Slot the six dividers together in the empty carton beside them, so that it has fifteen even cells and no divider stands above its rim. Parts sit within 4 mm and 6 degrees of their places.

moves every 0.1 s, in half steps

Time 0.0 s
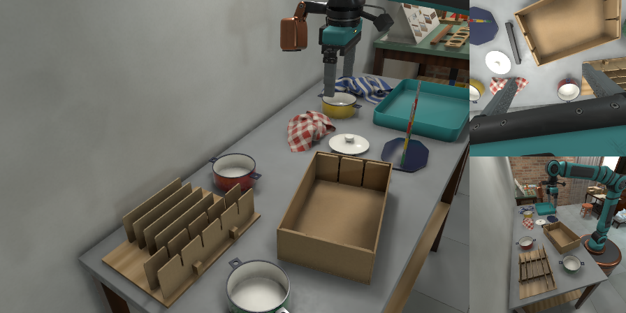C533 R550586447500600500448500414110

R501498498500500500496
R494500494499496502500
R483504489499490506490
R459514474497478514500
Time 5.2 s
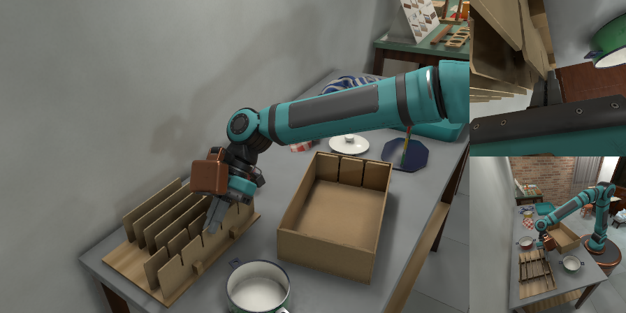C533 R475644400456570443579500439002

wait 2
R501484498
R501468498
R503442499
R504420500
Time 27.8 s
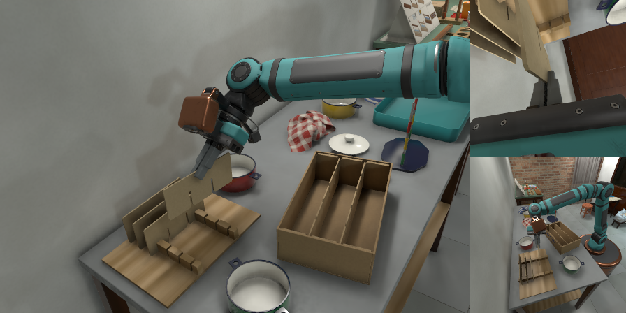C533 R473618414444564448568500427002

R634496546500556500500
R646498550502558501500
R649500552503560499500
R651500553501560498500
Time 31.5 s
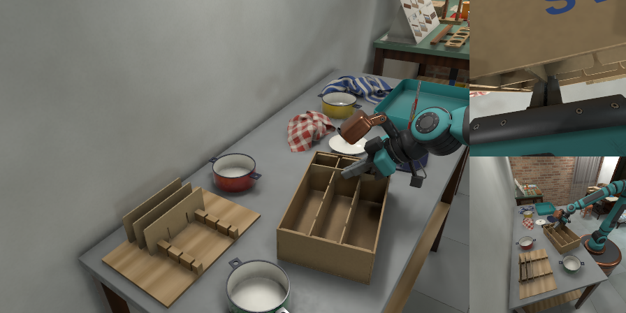C533 R557643444430564531459500409002

hold
hold
hold
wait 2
R500500500500500500518
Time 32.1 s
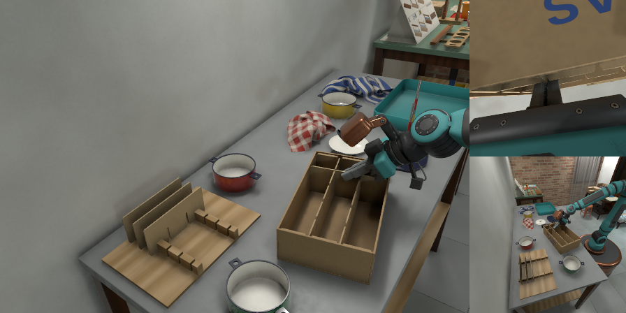C533 R557645444430564531459500409002

hold
R501498498
hold
R501494498
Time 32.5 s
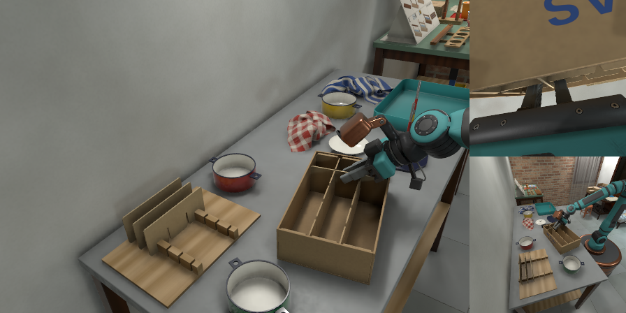C533 R557645444430565531459500409020

R501484498
R500468500
R495442497
R487426495
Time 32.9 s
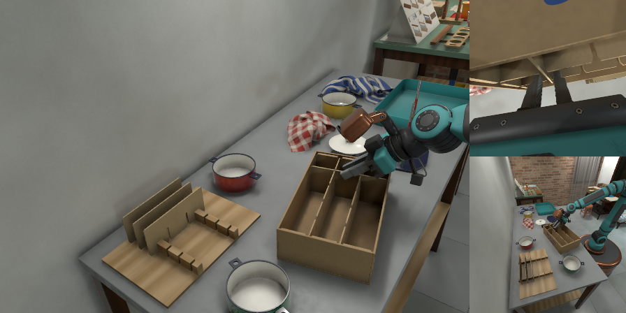C533 R557641444430565531459500409020

R474432493500496500500
R463450489500490500500
R446472487500478500500
R429486480500468500500
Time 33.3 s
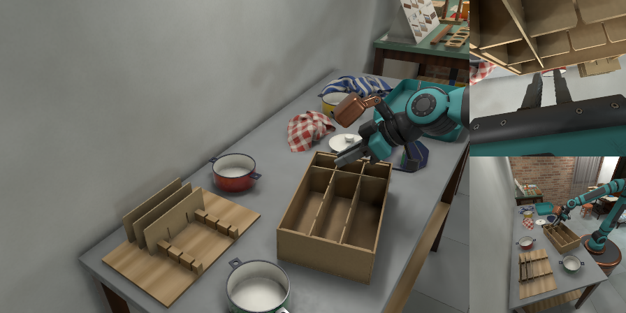C533 R551632442429565527464500407020

R400492474500458500500
R375496467500450500500
R357498463500446500500
R349498461500442500500
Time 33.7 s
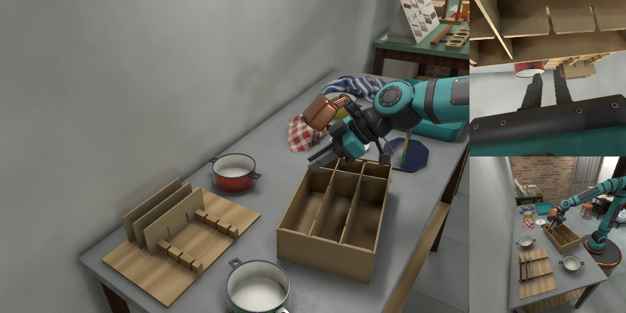C533 R532631438425565508489500401020

R348498458500442500500
R348496458499440502500
R348496458499440502500
R349496461499440502500
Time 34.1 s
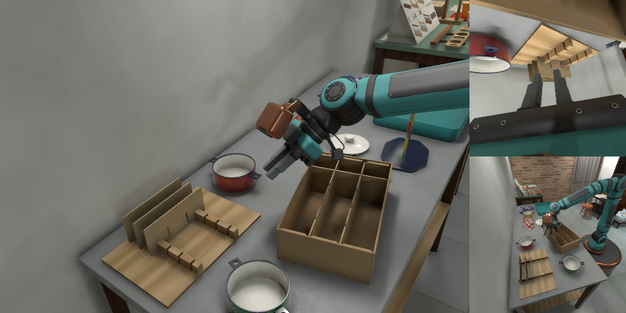C533 R506631431427566483523500403020

R349498461499442502500
R351498461500442500500
R353498461500442500500
R361498463500444500500
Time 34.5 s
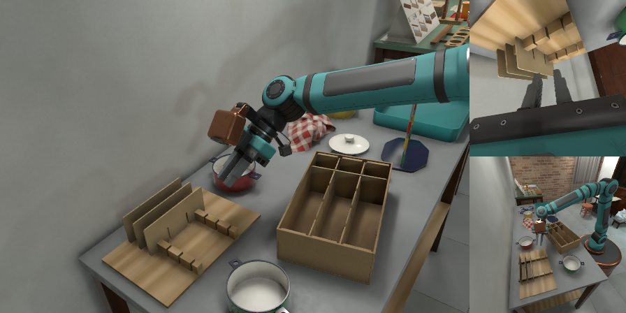C533 R480631425437566460554500416020

R382498467499448502500
R408498474499454502500
R430500479499464502500
R442506485500474500500
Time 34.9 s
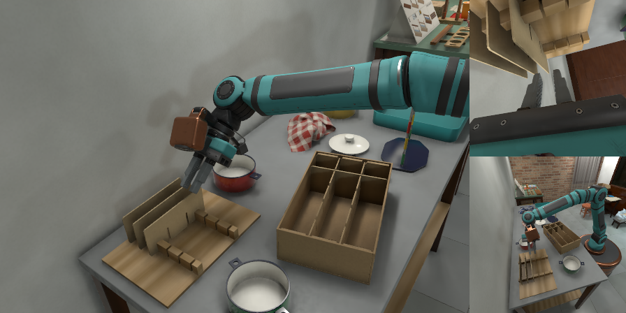C533 R463631420450567444575501434020

R456514488
R468518492
R484514496
hold
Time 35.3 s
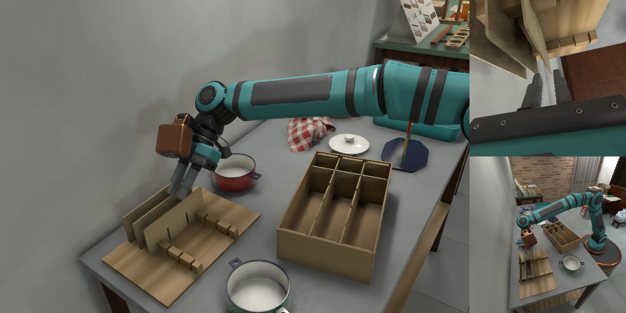C533 R456634419454567441579500439020

hold
hold
R499506497
R497514494
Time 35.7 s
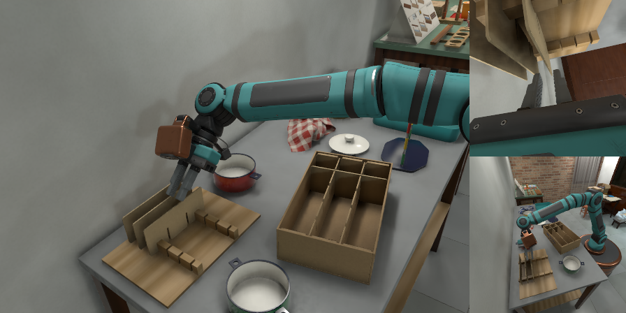C533 R456635419454567441579500439020

R494526490
R493532487
R493534487
R494528490
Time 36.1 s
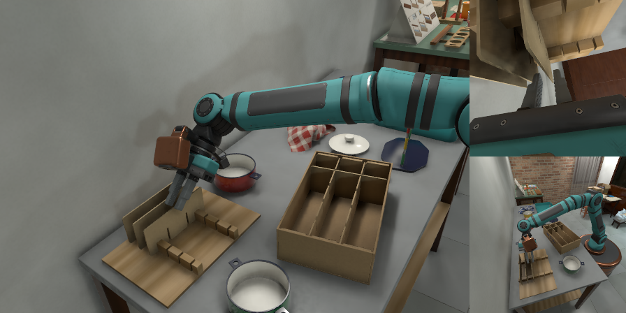C533 R454641417454567441579500439020

R496522491
R497516494
R500510496
R501504498
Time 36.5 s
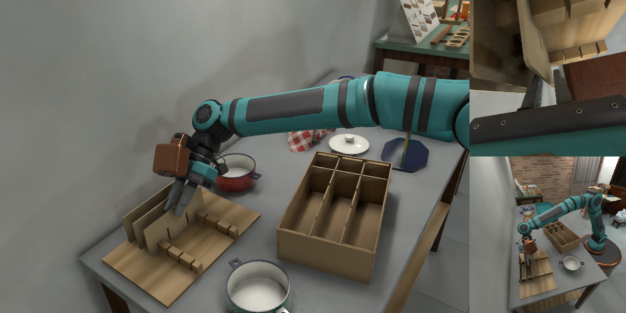C533 R453644416454567441579500439020

hold
hold
R503498499500500500480
hold
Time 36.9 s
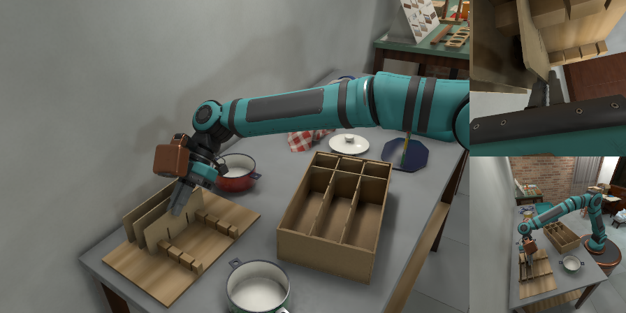C533 R453644416454567441579500439003

hold
hold
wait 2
R500484500
R500468500
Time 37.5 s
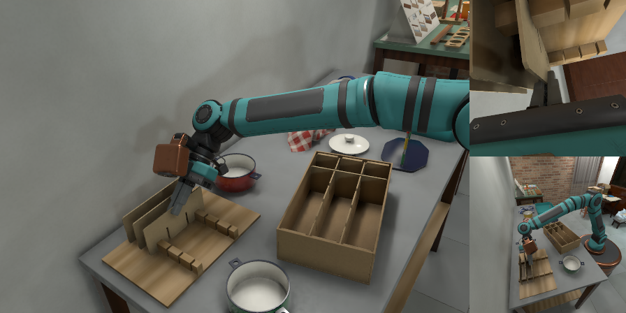C533 R453643416454567441579500439002

R503442499
R503420499
R509396500499500502500
R515386501
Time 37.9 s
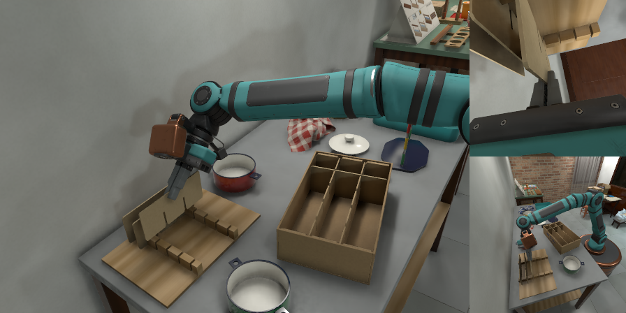C533 R454630416454566441579500439002

R529402502499502502500
R541426504500506500500
R552456505500518500500
R562474508500532500500
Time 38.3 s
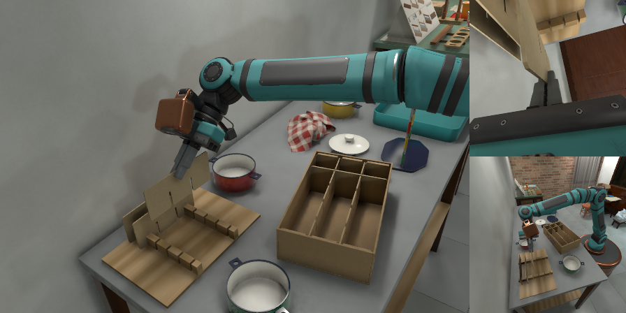C533 R460619417451566444575500434002

R584486513500544500500
R611492516500552500500
R633496518500556500500
R645498521501558498500
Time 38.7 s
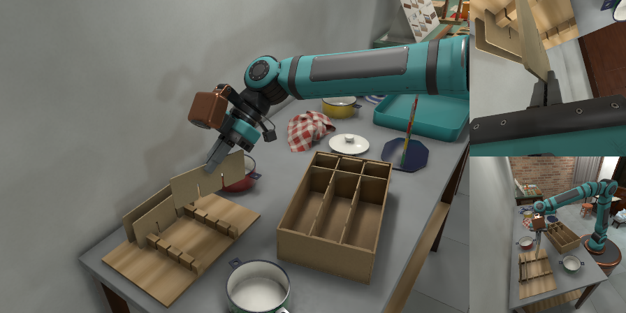C533 R476618419438566457556500417002

R649498522501560498500
R653498523501560498500
R653498523503560499500
R655498523503560499500
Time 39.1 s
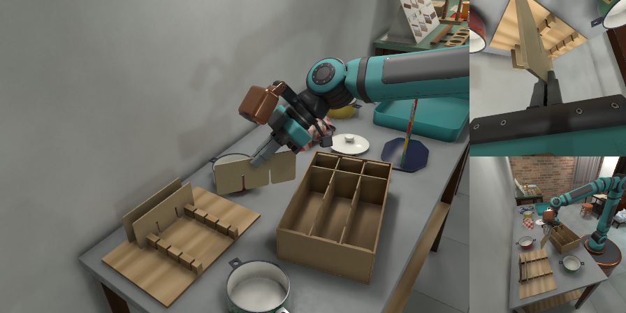C533 R504617423426566484520499402002

R655500523501560498500
R654500521501560498500
R650498521501558498500
R639498520501556498500
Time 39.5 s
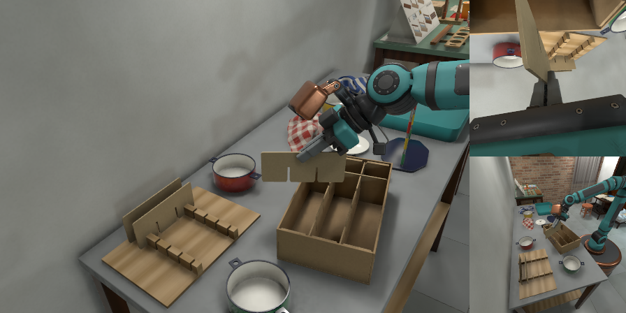C533 R527618426425566507490499400002

R615498518501554498500
R586500516501548498500
R569502512503536499500
R561508510
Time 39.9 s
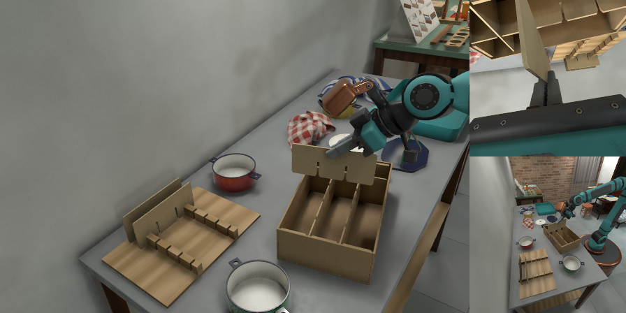C533 R545618429431566529461500408002

R550514504500510500500
R537518504
R520514501
hold
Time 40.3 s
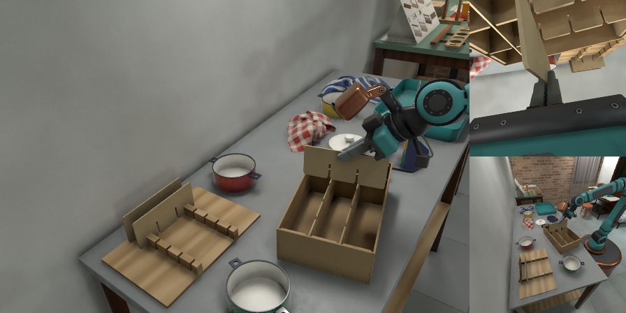C533 R550621430432566531459499409002

hold
R503498499
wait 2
R503502499
R504508497
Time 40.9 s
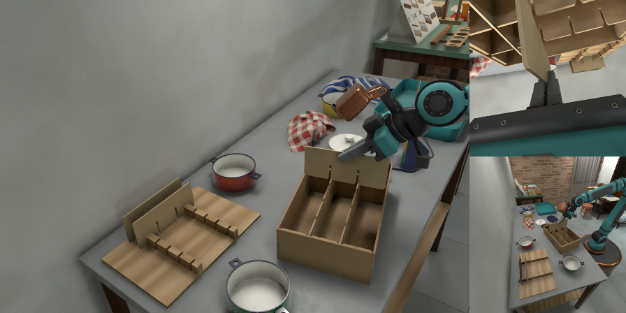C533 R551622430432566531459500409002

R504514497
R502518496
R501520498
R501522498
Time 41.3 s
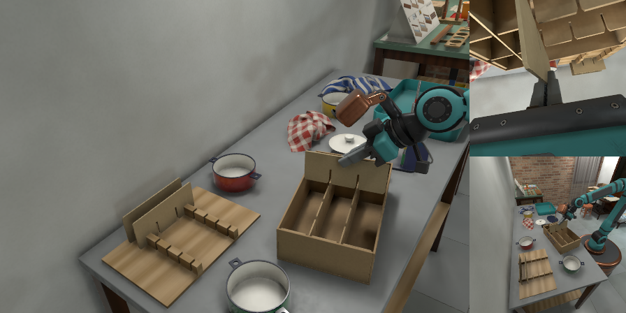C533 R551625429432566531459500409002

R501524498
R503528499
R503534499
R503542499
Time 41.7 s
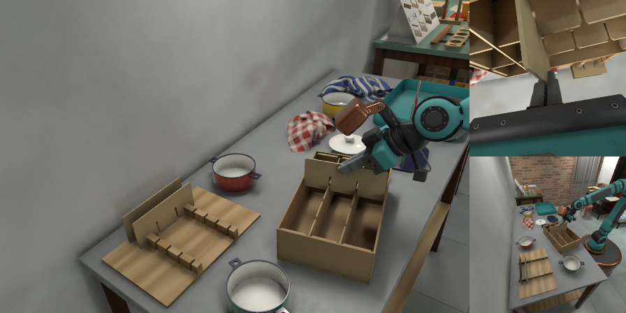C533 R551631429432566531459500409002

R501544498
R501546498
R501546498
R503546499
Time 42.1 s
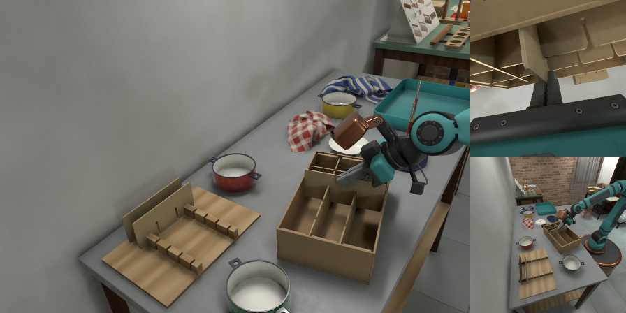C533 R551639429432566531459500409002

R503540499
R503534499
R501524498
R500516500
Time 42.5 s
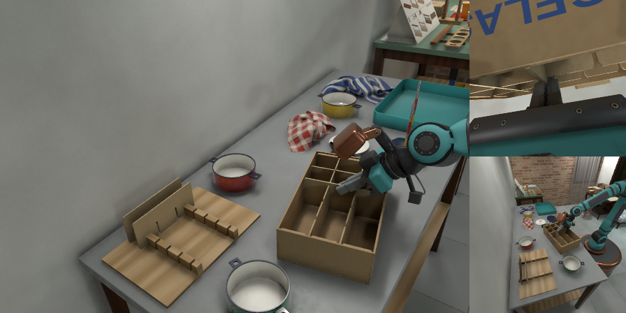C533 R551644429432566531459500409002

hold
hold
R503500499
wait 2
R501498498500500500518
